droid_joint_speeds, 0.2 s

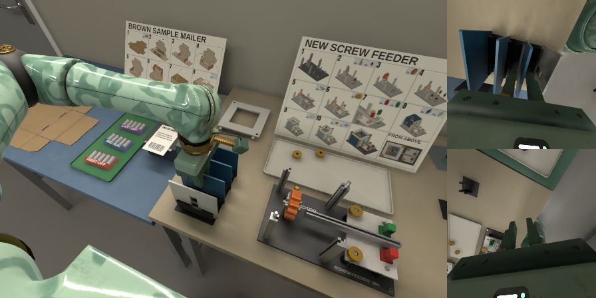R joints 127 87 -114 112 -125 117 -143, 377 -459 1060, 0 0 -100, -78 -62 0, 22. L joints 88 49 -96 126 109 -101 19, 372 189 945, 0 1 -100, -100 -1 0, 22. Torso joints 351. Base. Camera 132 30 1383, 59 26 -76, 39 -92 0

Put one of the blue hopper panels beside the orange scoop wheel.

[0.00, 0.00, 0.00, 0.00, 0.00, 0.00, 0.00, 0.80, -0.01, 0.01, 0.00, -0.01, 0.00, 0.00, -0.02, 1.00, 0.000, 0.000, 0.000, 0.00]
